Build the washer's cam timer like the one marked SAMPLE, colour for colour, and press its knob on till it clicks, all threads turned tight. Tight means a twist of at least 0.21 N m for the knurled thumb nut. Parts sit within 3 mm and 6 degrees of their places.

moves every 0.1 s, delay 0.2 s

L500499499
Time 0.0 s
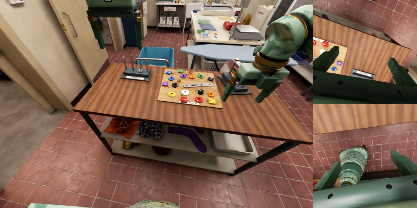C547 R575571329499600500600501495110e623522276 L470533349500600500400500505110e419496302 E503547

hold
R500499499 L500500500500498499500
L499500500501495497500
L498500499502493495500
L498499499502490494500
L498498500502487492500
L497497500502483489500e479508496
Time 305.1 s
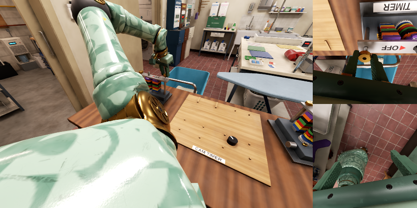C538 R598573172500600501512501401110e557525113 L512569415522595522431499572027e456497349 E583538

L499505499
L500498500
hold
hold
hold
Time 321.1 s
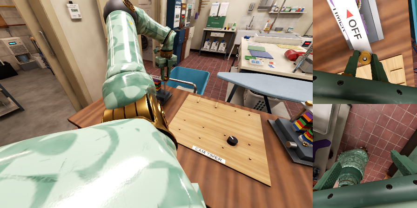C538 R598573172499600500512501401110e557525113 L512574415501600501593499536027e472499357 E583538

L500499499501561500500
L500499499501562501500e495507502
L500499499501562501500
L500500499501561501500
L500500499501561501500
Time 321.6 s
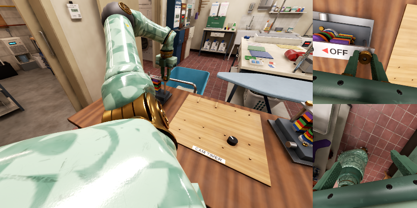C538 R598573172500600500512501401110e557525113 L512574415501600501573500432027e470501357 E583538

L500500499501561501500
L500500499500561500500
L500500500500562500500
L500500500501562500500
L500500500501561500500
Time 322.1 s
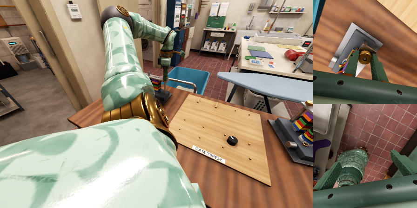C538 R598573172500600501512501401110e557525113 L512574415501600501472501404027e469503358 E583538

L500500500501561500500
L500500500501556500500e497503501
L500499500501534500500
L500499500500512500500
L500499500500502500500
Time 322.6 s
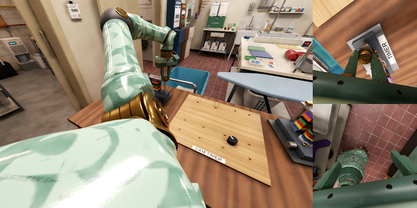C538 R598573172500600501512501401110e557525113 L511574415501600501402501480027e468504358 E583538

hold
L500499500500500500510
hold
hold
hold
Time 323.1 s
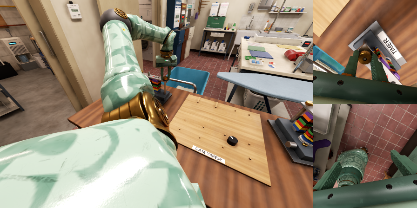C538 R598573172500600501512501401110e558525113 L512574415501600501400501491028e468504358 E583538

L500500500500494500500
L500500500500473500500
L500500500500451500500
L499500499500441500500e500500500
L499499500500439499500
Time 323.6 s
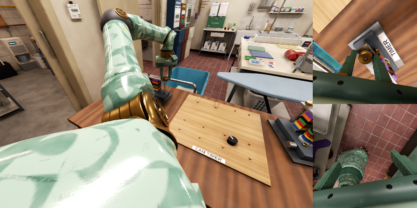C538 R598573172500600501512501401110e557525113 L512574415501600501403501475037e468504358 E583538

L499499500500439499500
L499499500500439499500
L500500500500439499500
L500500500499438499500
L500500500499438500500
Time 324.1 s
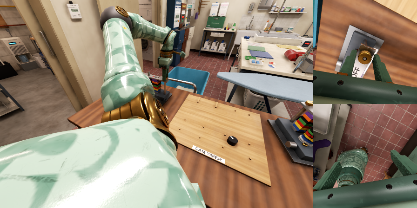C538 R598573172500600501512501401110e557525113 L512574415501600502477502403037e469503358 E583538

L500499500500439500500e501498500
L500499500500439500500
L499500499500439499500
L499500500500439499500
L499500500500438499500
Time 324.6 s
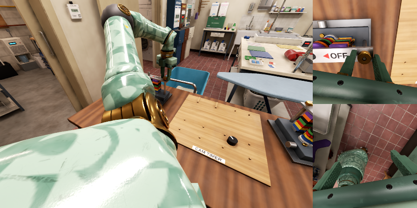C538 R598574172500600501512501401110e557525113 L512574415501600501577501437037e470502358 E583538

L500499500499438499500
L500499499499439500500
L500499500500439500500
L499500500500439500500
L499500500499439499500e504497498
